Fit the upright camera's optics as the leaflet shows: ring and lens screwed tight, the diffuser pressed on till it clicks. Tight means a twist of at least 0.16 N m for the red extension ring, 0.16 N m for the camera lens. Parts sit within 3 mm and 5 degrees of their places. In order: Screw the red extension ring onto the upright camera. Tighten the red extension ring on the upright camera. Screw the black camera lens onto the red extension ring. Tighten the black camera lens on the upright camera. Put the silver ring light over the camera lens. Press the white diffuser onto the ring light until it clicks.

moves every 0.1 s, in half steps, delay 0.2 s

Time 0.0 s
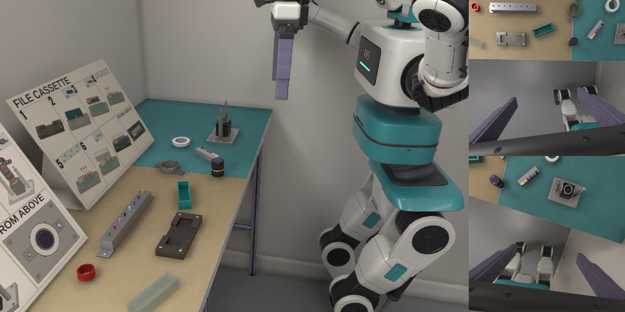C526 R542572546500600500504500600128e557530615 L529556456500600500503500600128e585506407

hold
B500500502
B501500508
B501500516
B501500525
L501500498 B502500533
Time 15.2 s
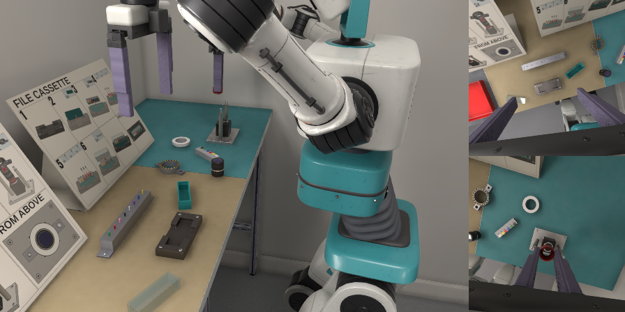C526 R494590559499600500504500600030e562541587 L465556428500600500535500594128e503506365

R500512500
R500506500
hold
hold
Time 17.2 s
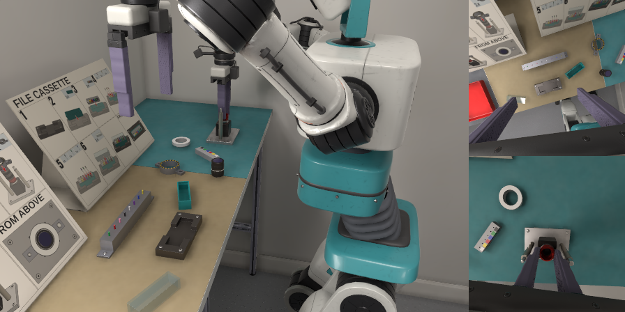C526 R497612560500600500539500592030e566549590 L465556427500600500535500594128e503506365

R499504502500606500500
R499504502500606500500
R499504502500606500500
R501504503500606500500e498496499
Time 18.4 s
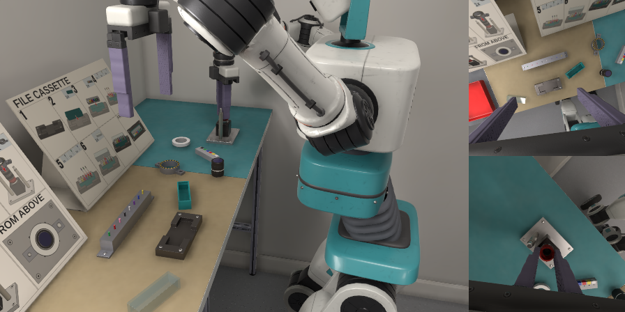C526 R496612560499600500535500406030e566547590 L465557427500600500534500594128e503506365

R504506500500606500500
R504506500500606500500
R503506499499606497500e500494500
R503506499499606497500
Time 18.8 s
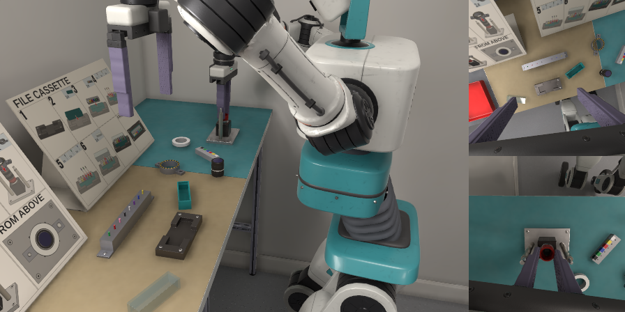C526 R496612560499600500457500410030e566547590 L465556427500600500535500594128e503506365

R503506499498606499500
R503506499498606499500
R501506498498606499500
R501506498498606499500e498496499
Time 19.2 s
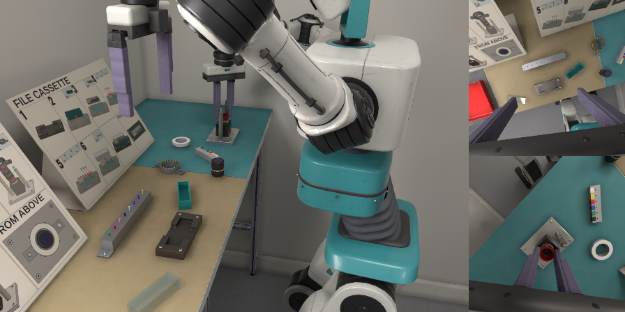C526 R497613561500600501406500467030e566546590 L465557427500600500535500594128e503506365

R501506498498606499500
R501506498500606500500
R501506498500598500500
R499506497499560502500
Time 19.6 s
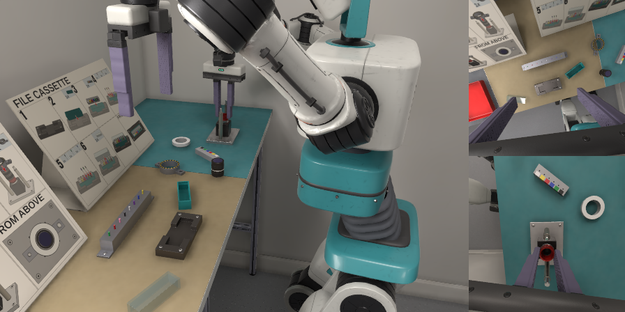C526 R497613561500600501410500544030e566546590 L465556427500600500535500594128e503506365

R498506499499522502500
hold
hold
R498506499500500500510
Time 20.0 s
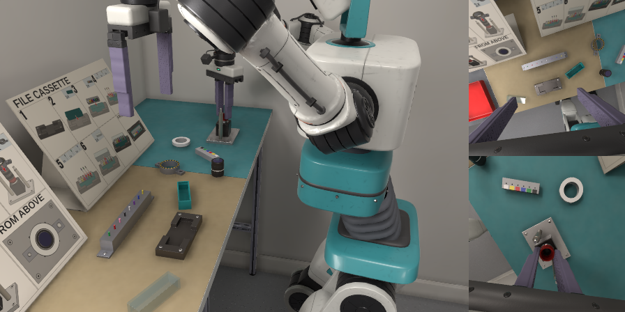C526 R497613560500600500432500574030e566546590 L465556427500600500535500594128e503506365

R498506499500500500506
hold
hold
R500500500500476500500
R500498500500432500500e500496500
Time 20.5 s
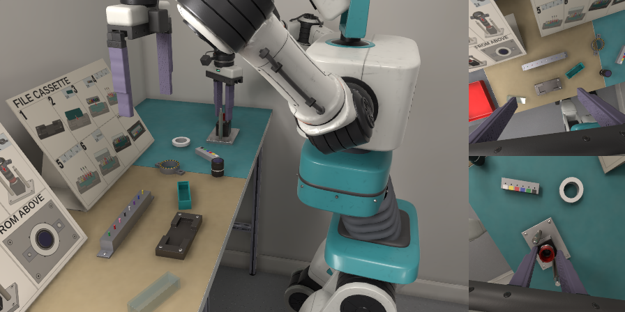C526 R497613560500600500433500574040e566546590 L465557427500600500534500594128e503506365

R500498500500402500500
R500498500500392500500
R502500501500390500500
R500500500500390500500
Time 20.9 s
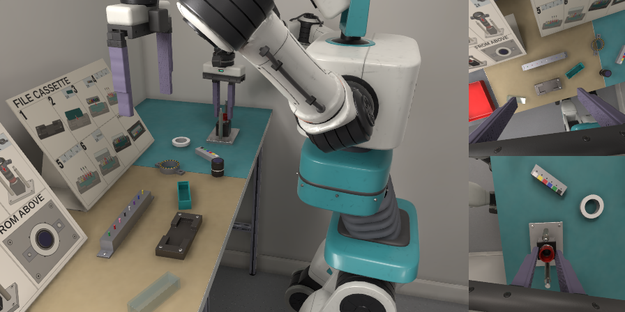C526 R497613560500600500404500528036e566546590 L465556427500600500535500594128e503505364

R500500500500390500500e498500499
R500500500500390500500
R500500500500392500500
R500500500500392500500
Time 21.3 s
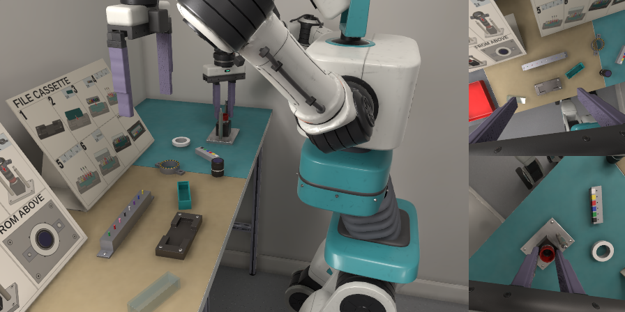C526 R497613560500600500415500448036e566547590 L465557427500600500534500594128e503505364

R500500500500390500500e498500499
R496498502500390500500
R498500499500390500500
R500500500500390500500
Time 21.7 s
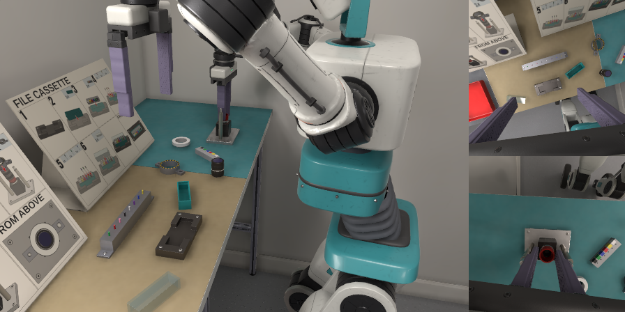C526 R497613560500600501481501402036e566547590 L465557427500600500534500594128e503506365

R502500501500392500500e498498499
R500500500500392500500
R500498500500390500500
R500500500500390500500
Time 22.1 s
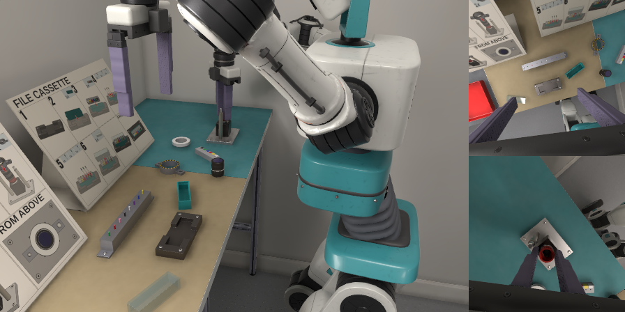C526 R497613560500600500559500420036e566548590 L465556428500600500535500594128e503506365

R500500500501392498500
R500500500501392498500e500498500
R500500500500390500500
R500500500500390500500
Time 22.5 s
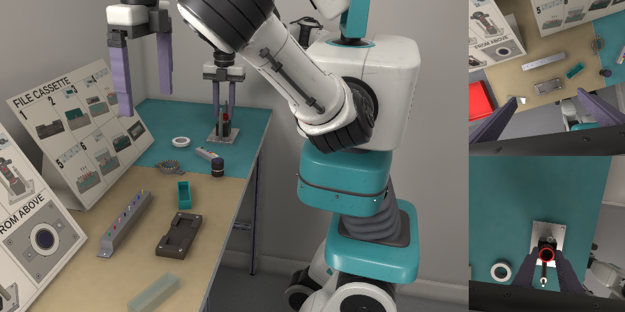C526 R497613560500600501599500489036e566549590 L465556428500600500535500594128e503506365

R500500500500390500500
R500500500500390500500
R500498500501392498500e498494499
R500498500501392498500
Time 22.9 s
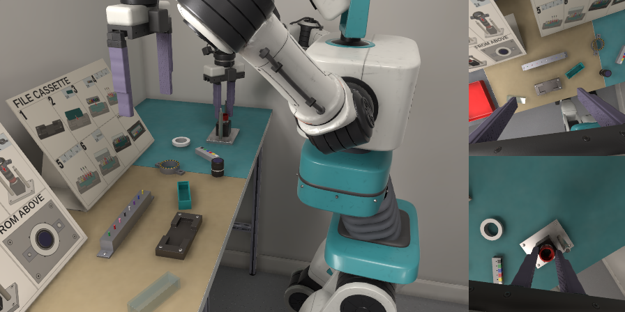C526 R497613560499600500574500567036e566549590 L465556427500600500534500594128e503506365

R496498502500410500464
R499502502500446500500
R500500500500476500500
R501500498500492500500
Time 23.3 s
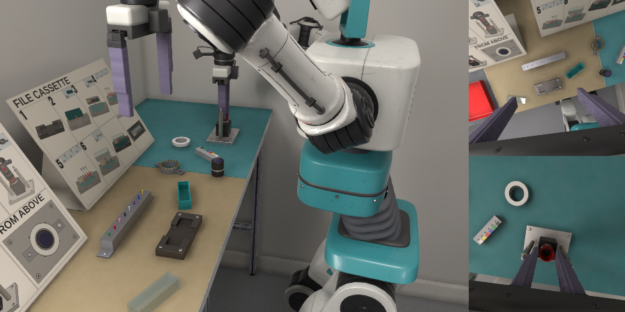C526 R497613560500600500513500599036e566549590 L465556428500600500534500594128e503506365

hold
hold
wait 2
R502500501500544500500
R502500501500588500500
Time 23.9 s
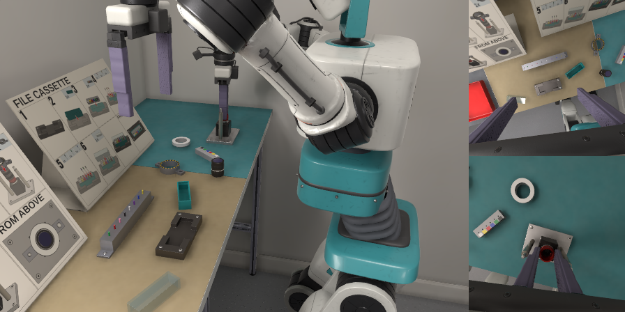C526 R497613560500600500506500600031e566549590 L465556428500600500534500594128e503506365

R502500501500604500500
R502500501500604500500e498494499
R502500501500604500500
R500500500500604500500
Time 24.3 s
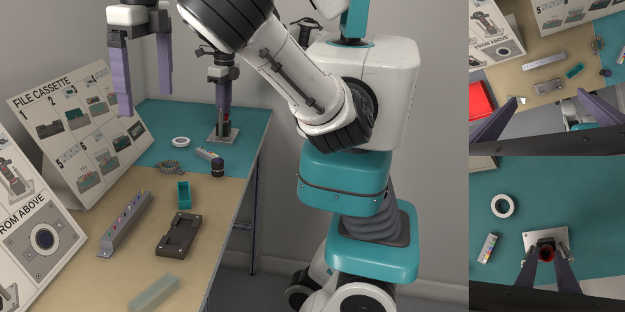C526 R497613560500600500555500583031e566550590 L465557427500600500534500594128e503506365

R500500500500604500500
R500500500500604500500e498496499
R500500500500604500500
R500500500500606500500
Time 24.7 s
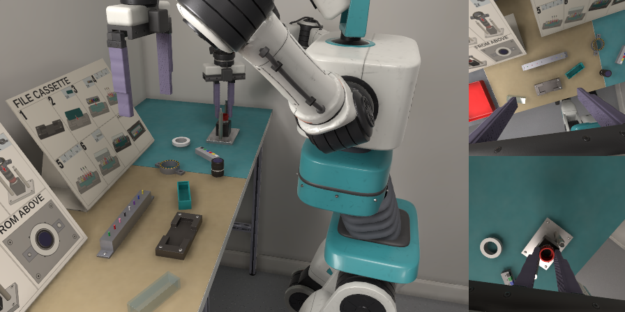C526 R497613560500600500598500519031e566549590 L465557428500600500535500594128e503505364

R500500500500606500500e504492500
R500500500500604500500
R500500500500604500500
R500500500500604500500
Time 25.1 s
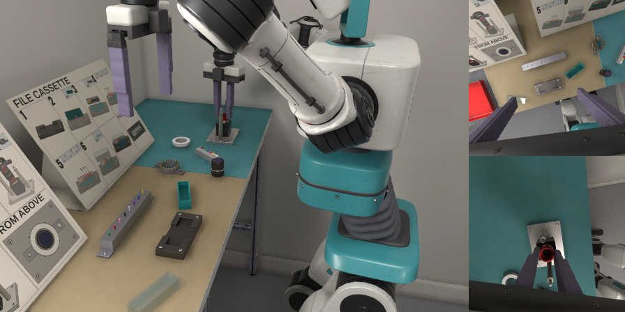C526 R497613560500600500582500443031e566548590 L465557427500600500534500594128e503506365

R500500500500604500500
R500500500500604500500
R500500500500604500500
R500500500500604500500e500494500
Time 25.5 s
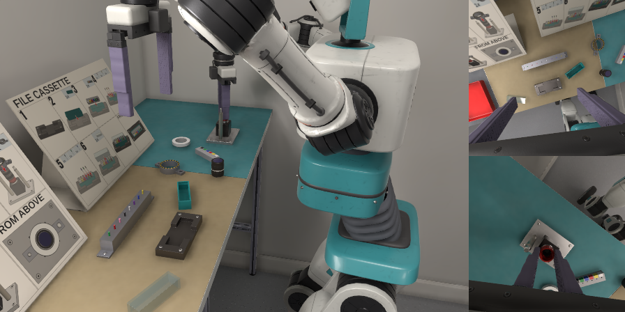C526 R497613560500600500518500402031e566548590 L465556427500600500535500594128e503506365

R500500500500604500500
R500500500500604500500
R500500500500604500500
R500500500500604500500e503490499
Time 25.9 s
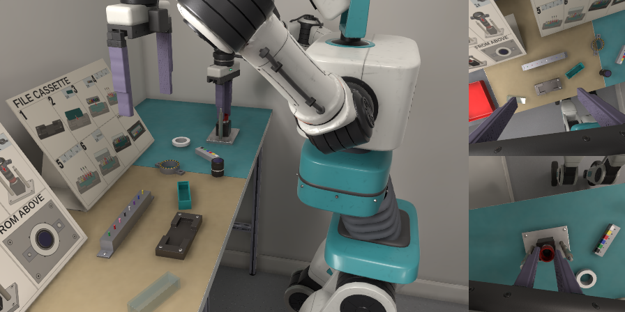C526 R497613560500600500443500418031e566547590 L465556428500600500535500594128e503505365

R500500500500606500500
R500500500500606500500
R502502501500604500500
R502502501500598500510
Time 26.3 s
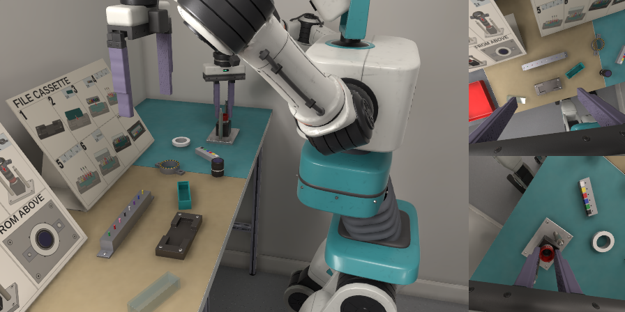C526 R497613560500600500401500484031e566546589 L465557427500600500534500594128e503506365

R502502501500570500505
R502500501500536500500
R502500501500514500500
hold
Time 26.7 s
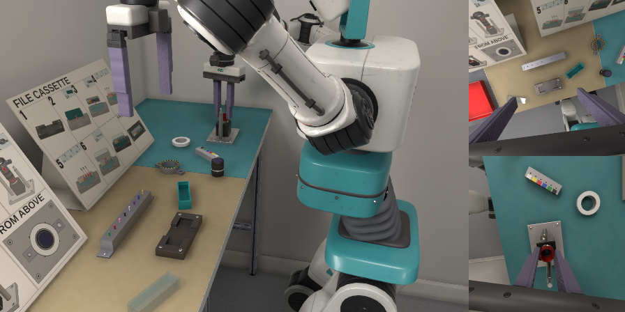C526 R497613560500600500413500550031e566546590 L465556427500600500534500594128e503506365

hold
R498500499
hold
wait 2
R500500500500456500500
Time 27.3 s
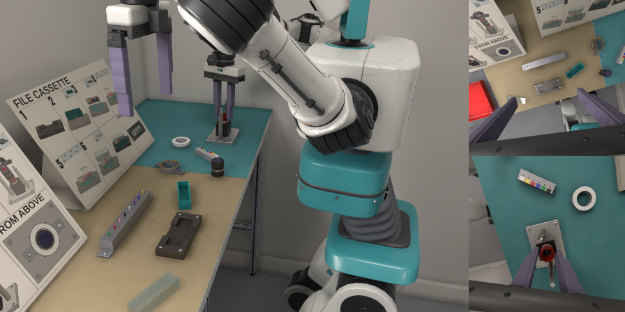C526 R497613560500600500416500555036e566546590 L465556427500600500535500594128e503506365

R500500500500412500500e500496500
R500500500500398500500
R500500500500396500500
R500502500502396501500
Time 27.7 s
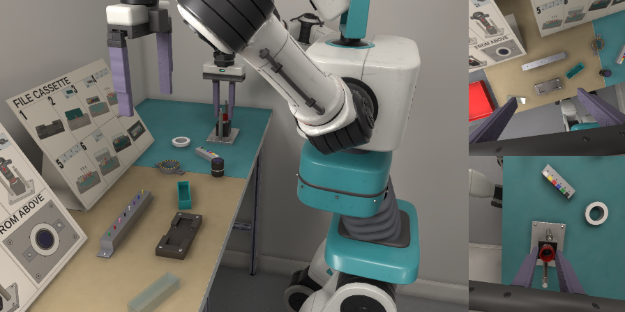C526 R497613560500600500401500516036e566546590 L465556428500600500535500594128e503506365

R499500502502396501500
R499498502500396500500
R500500500500396500500e498498499
R500502500500396500500
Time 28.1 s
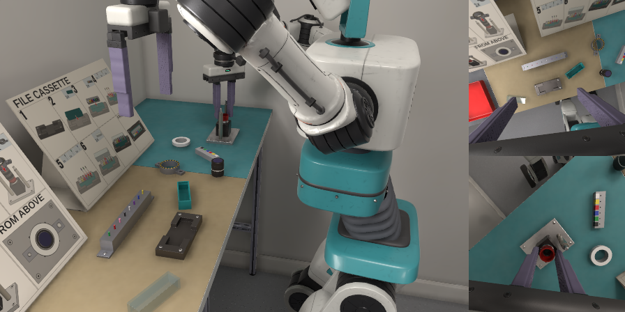C526 R497613560500600500419500441036e566547590 L465557427500600500534500594128e503506365

R500500500500396500500
R499500502500396500500
R500500500500396500500
R500500500500396500500
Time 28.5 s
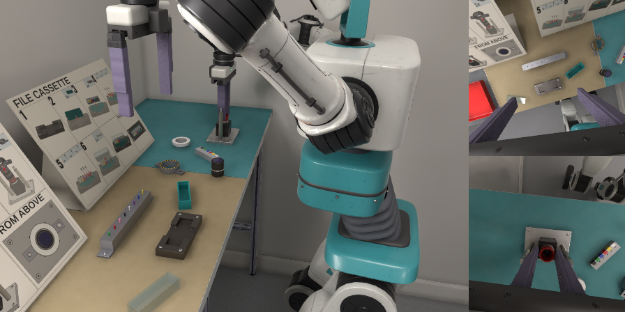C526 R497613560500600500485500401036e566547590 L465556427500600500534500594128e503506365

R499500502500396500500e498496499
R499500502500394500500
R500500500500394500500
R502500501500396500500
